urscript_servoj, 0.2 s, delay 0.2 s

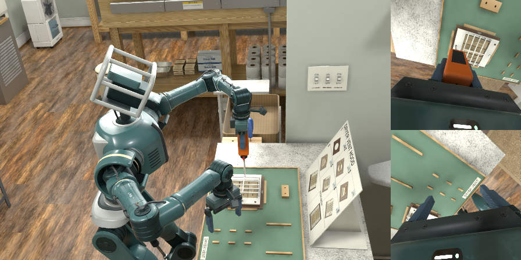R joints 109 61 -102 116 -79 91 -80, 399 -260 147, -1 -1 -100, -71 -70 1, 110. L joints 101 36 -83 100 101 -101 67, 444 132 198, -1 0 -100, 2 -100 0, 42. Torso joints 370. Base. Camera 558 -1447 1267, -16 83 -53, 99 13 -9
servoj([1.9106, 1.0638, -1.7748, 2.0274, -1.3840, 1.5967, -1.3994]) # right
rq_move(0) # right
servoj([1.7553, 0.6210, -1.4556, 1.7528, 1.7673, -1.7623, 1.1750]) # left
rq_move(158) # left
set_torso([0.370])
set_base([0.000, 0.000, 0.0000])

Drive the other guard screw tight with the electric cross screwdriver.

servoj([1.9083, 1.0666, -1.7761, 2.0292, -1.3867, 1.5940, -1.4004]) # right
servoj([1.8446, 0.4881, -1.4537, 1.6476, 1.8411, -1.7937, 1.2194]) # left
rq_move(181) # left
set_torso([0.371])
set_base([0.000, 0.000, 0.0002])
